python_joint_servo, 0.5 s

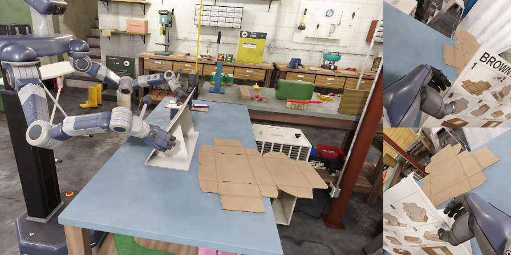R joints 39 61 -41 56 81 -69 40, 672 -220 155, 3 91 -41, 91 -20 -37, 34, tips 15 23 124, 21 72 125, 4 72 125, -12 71 122, -27 74 109. L joints 39 63 -49 57 85 -65 42, 676 192 152, 1 -91 -41, -91 -18 37, 34, tips 15 -22 124, 21 -71 125, 4 -71 125, -12 -71 122, -28 -74 109. Torso joints 535. Base. Camera 859 -1115 575, -9 92 -38, 99 13 7
right.servo_j([0.685, 1.057, -0.722, 0.983, 1.407, -1.208, 0.695])
right.gripper.move(0.034)
right.move_thumb(0.015, 0.023, 0.124)
right.move_index(0.021, 0.072, 0.125)
right.move_middle(0.004, 0.072, 0.125)
right.move_ring(-0.012, 0.071, 0.122)
right.move_little(-0.027, 0.074, 0.109)
left.servo_j([0.681, 1.092, -0.852, 0.987, 1.491, -1.129, 0.730])
left.gripper.move(0.034)
left.move_thumb(0.015, -0.022, 0.124)
left.move_index(0.021, -0.071, 0.125)
left.move_middle(0.004, -0.071, 0.125)
left.move_ring(-0.012, -0.071, 0.122)
left.move_little(-0.028, -0.074, 0.109)
torso.move(0.535)
base.move(0.000, 0.000, 0.000)

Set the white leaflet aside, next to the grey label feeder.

right.servo_j([0.669, 1.046, -0.731, 1.011, 1.390, -1.189, 0.729])
right.gripper.move(0.020)
right.move_thumb(0.015, 0.031, 0.124)
right.move_index(0.021, 0.065, 0.125)
right.move_middle(0.004, 0.064, 0.125)
right.move_ring(-0.012, 0.062, 0.122)
right.move_little(-0.028, 0.064, 0.109)
left.servo_j([0.669, 1.086, -0.871, 1.014, 1.479, -1.104, 0.765])
left.gripper.move(0.021)
left.move_thumb(0.015, -0.027, 0.124)
left.move_index(0.021, -0.064, 0.125)
left.move_middle(0.004, -0.061, 0.125)
left.move_ring(-0.012, -0.062, 0.122)
left.move_little(-0.028, -0.064, 0.109)
